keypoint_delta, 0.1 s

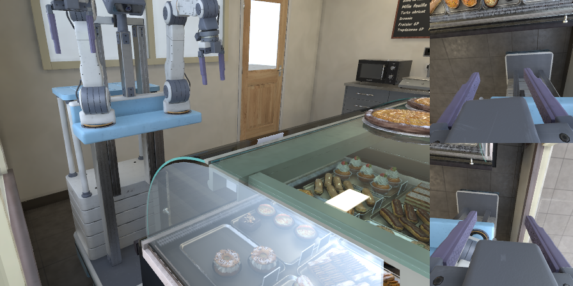R -388 15 845, 0 100 0, -79 0 -61, 80. L -4 129 1102, 9 99 9, -79 12 -60, 73. Camera 651, 0 33 94, 100 0 0

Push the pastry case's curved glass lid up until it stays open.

R498500499500500499500499499 L457555456521503506513494499
